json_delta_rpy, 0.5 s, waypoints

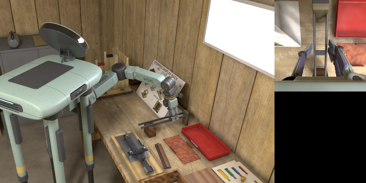R 539 -489 97, 19 -16 -97, -63 -78 0, 50. Base. Camera -869 -853 1051, 80 35 -48, 42 -91 4

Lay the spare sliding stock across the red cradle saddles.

{"arm": {"position": {"x": 0.1, "y": -0.4, "z": -18.0}, "rotation": {"roll": -0.1, "pitch": 0.0, "yaw": 0.0}}}
